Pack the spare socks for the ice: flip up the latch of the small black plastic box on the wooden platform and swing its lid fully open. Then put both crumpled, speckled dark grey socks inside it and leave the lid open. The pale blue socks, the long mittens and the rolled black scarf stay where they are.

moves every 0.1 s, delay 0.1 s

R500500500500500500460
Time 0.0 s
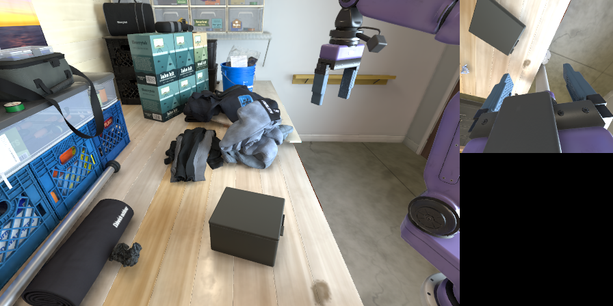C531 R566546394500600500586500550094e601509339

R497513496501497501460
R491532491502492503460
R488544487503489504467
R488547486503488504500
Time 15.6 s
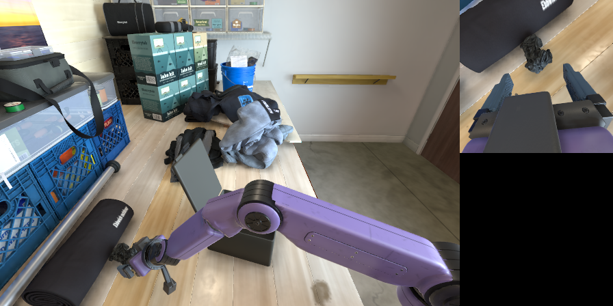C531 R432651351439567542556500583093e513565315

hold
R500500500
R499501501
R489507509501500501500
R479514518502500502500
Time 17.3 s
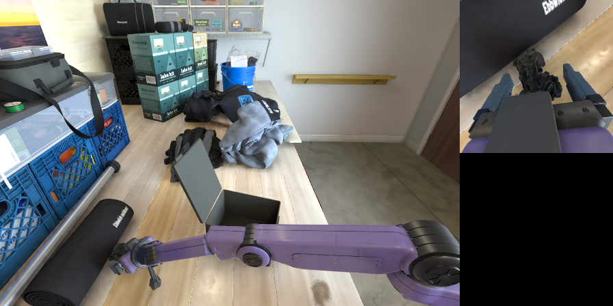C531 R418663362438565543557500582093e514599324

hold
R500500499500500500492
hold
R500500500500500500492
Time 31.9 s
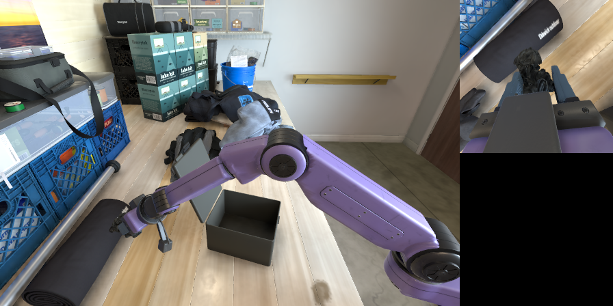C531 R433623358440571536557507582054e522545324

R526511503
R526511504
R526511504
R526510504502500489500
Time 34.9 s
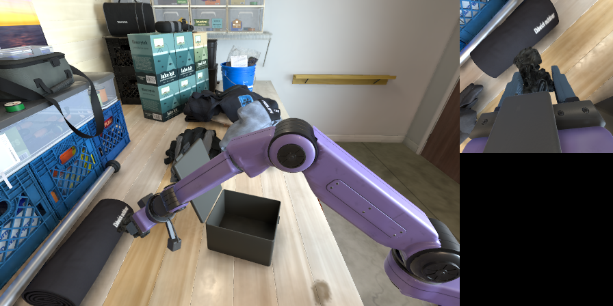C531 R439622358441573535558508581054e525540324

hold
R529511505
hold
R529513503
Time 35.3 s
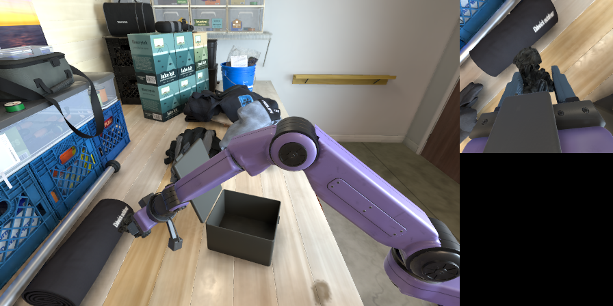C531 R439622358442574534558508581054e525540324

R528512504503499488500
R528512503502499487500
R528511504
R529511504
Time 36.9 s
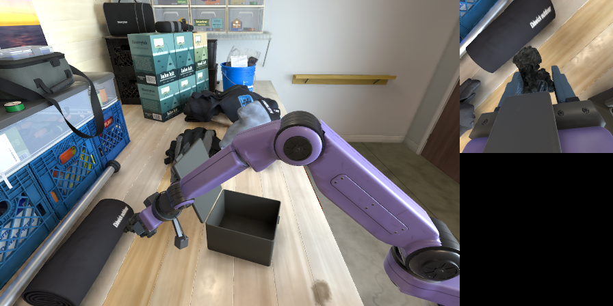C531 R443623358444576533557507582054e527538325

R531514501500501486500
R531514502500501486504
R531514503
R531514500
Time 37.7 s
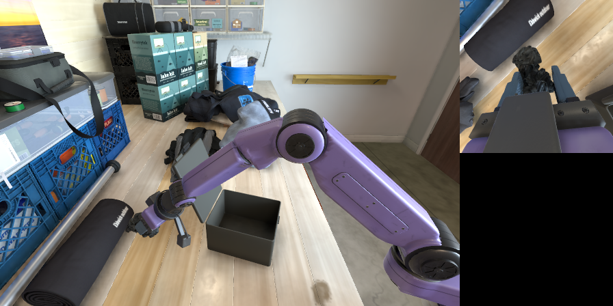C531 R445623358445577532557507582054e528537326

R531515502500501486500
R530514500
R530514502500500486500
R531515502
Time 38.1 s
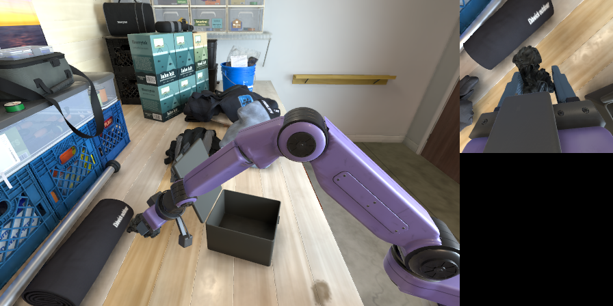C531 R445623358445577531557507582054e528537326

R532515503500501486500
R531515501
R530514500500501485500
R530514504500501486504
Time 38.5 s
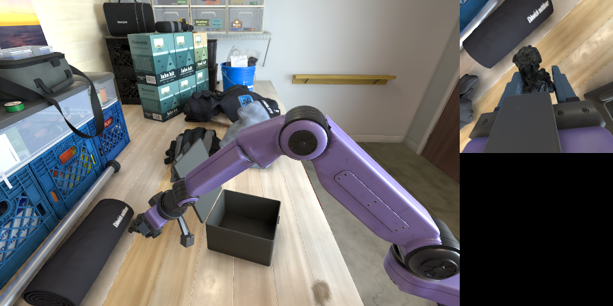C531 R447623357446578531557507582055e529536326

R531514504500501486500
R532513504
R531513503501498486500
R530513504
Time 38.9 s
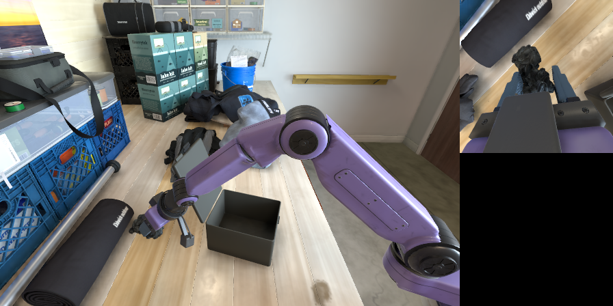C531 R447623357447579530559508581055e529536326

R529513504502498486500
R529513501502498486500
R528512503502498486500
R528513502
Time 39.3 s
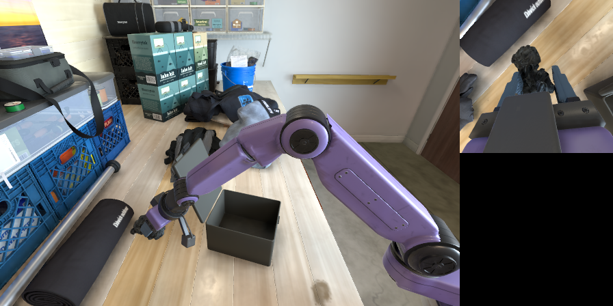C531 R448624358448580530559508580055e529536327

R529513502
hold
hold
R526513500502497486500
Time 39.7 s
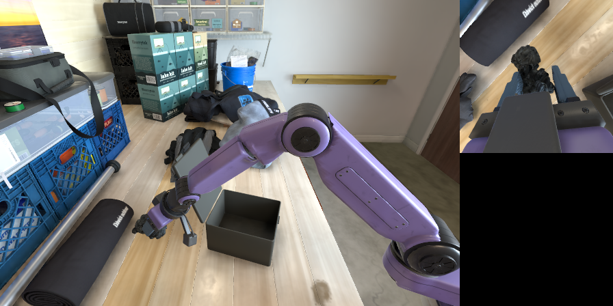C531 R449624358449581529559509580055e530536327

R525512502
hold
hold
R522510500503497487500
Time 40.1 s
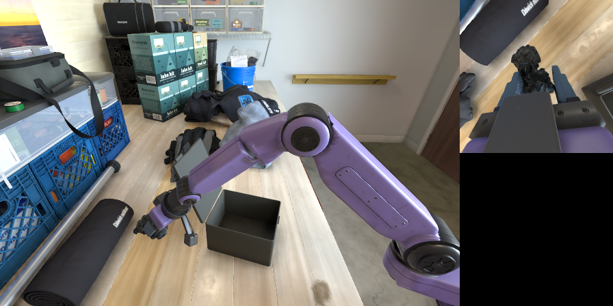C531 R450624358449581529559509580055e530536327

hold
hold
hold
hold
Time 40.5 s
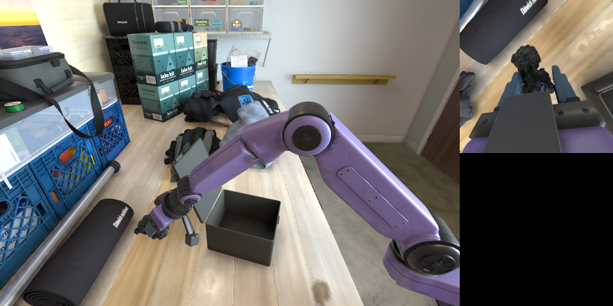C531 R451624358450581529560509580055e530535327

R519510501
hold
hold
R521510501
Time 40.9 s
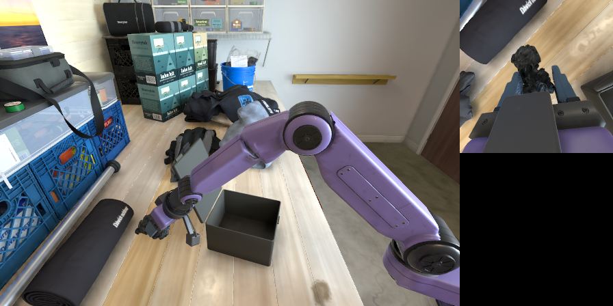C531 R451625358450582529560509580055e530535327

R524510501
R527510501
R529510501503497486500
R530510501502497486500
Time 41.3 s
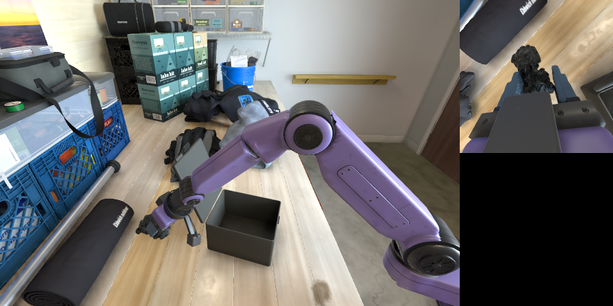C531 R452624358449581529559509580055e531535327

hold
R529512503502497485500
R529512501
R530512501
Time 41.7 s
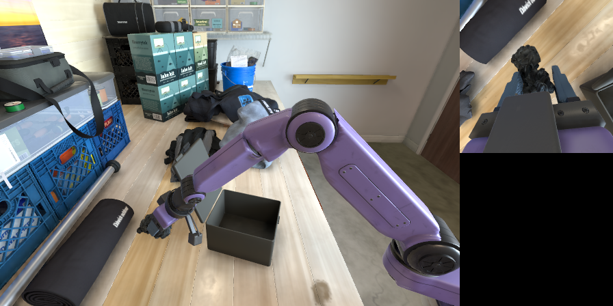C531 R452624358450582529560509580055e531534327

R530513502
R530513501502497485500
R531513501
R530513503501498486504
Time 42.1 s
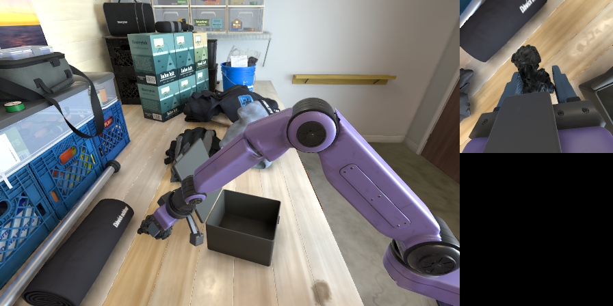C531 R453624357450582529559508580056e532534327

R531513504501498486500
hold
R529512503
R529512501502497486500
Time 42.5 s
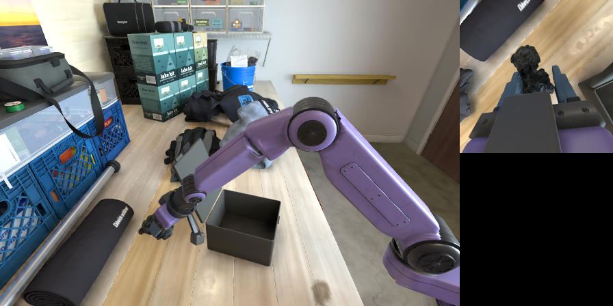C531 R454624358451583528559508580056e532534328

R529512502501497486500
R529513502
R530513502
R529511502502497486500
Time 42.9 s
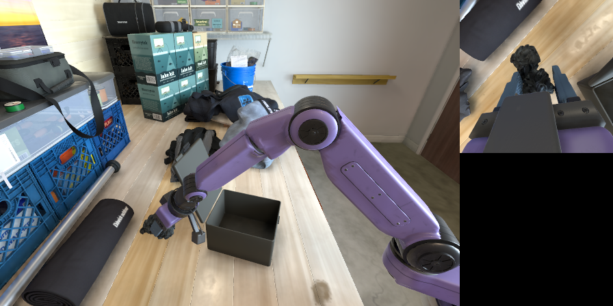C531 R455624358451583528559508580056e532533328

R529512502
R528512501501497486500
R528511503
R529511502
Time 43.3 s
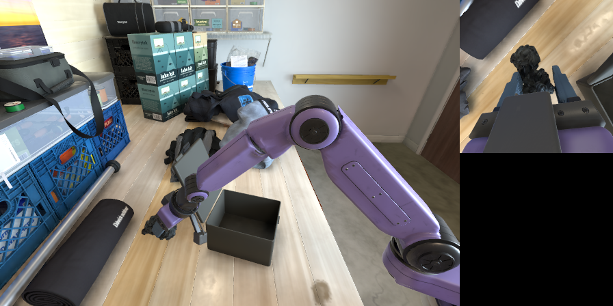C531 R456625358452584527560508580056e533533328

R529511501501497486500
hold
R529511502
R529512500501496486500
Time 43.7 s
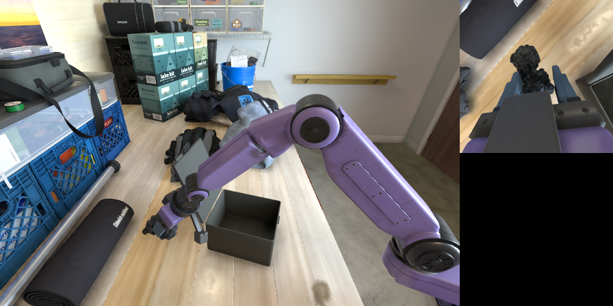C531 R457624358453584527560508580056e533532328

R529512503
R529513501
R528511501501497486500
R528512500
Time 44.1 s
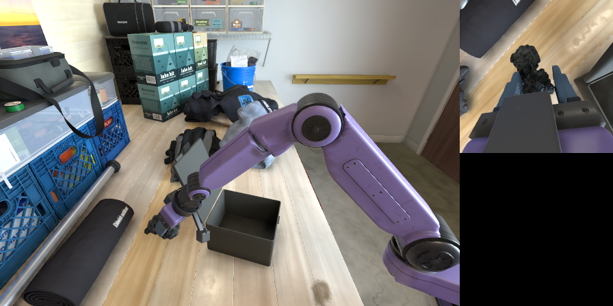C531 R458625358454585527559507580057e534532329

R529511501
R529512501
R529513503501497486500
hold
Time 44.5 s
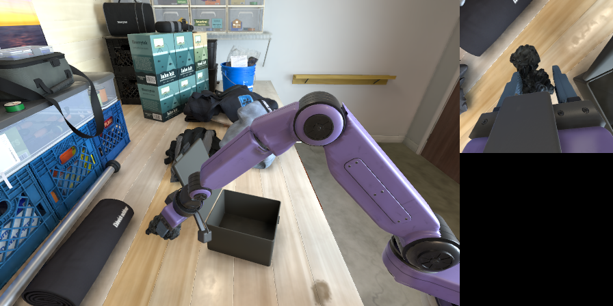C531 R459625358454585526559507580057e534532329

R529511501
R529511501
R529512502500498486500
R528512502500498487504
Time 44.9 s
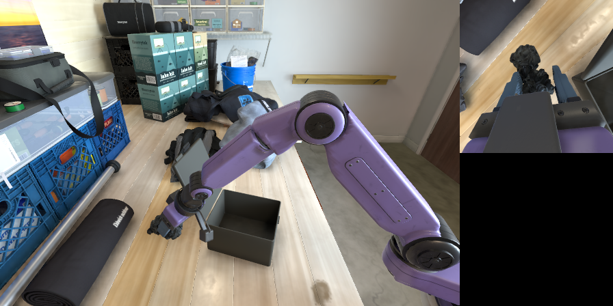C531 R460625358455585526559507581057e534532329

R529511502
R529511501
R529511502500498486500
R529511502
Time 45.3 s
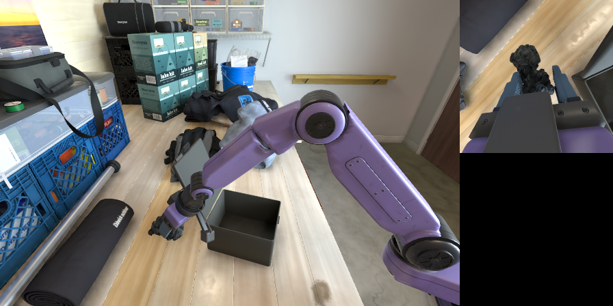C531 R461625358455586526559507580057e535531329

R530512501
hold
R528511502500498487500
R528511500
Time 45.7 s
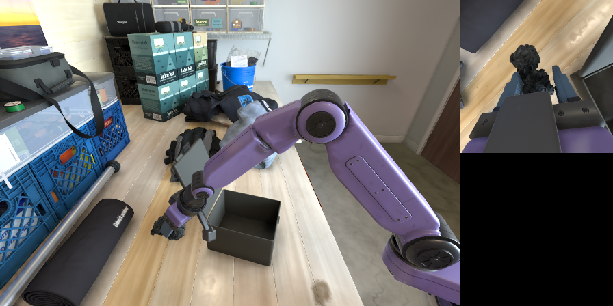C531 R462625358456586525559506580057e535531329

R529511500
R529511502500498487500
R528511500
R528510500
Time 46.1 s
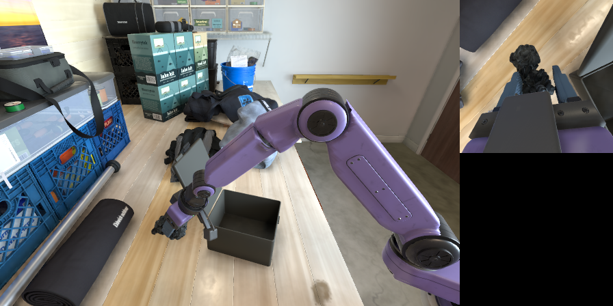C531 R463626358457587525559506580057e536531330

R528510501500498487500
hold
hold
hold
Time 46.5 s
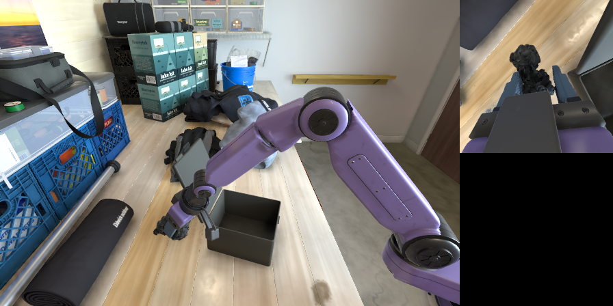C531 R464626358459588525559505581057e536530330

hold
R522510500
R524509501
R526509501499499490500
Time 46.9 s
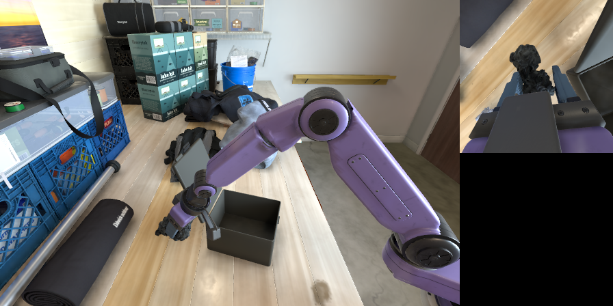C531 R465626358459588524558504581056e536530330

R527509501
R528509501
R528510500
R528511502499499489500
